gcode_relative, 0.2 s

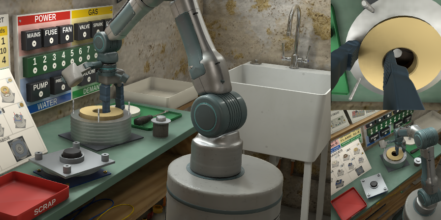R 493 -200 95, 0 -1 -100, 38 93 -1, 49. Base. Camera -357 1470 632, 34 -90 -27, -93 -36 4

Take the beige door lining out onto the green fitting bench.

G91 G1 X0.0 Y-0.3 Z2.9 A0.0 B0.0 C0.0 S42.7
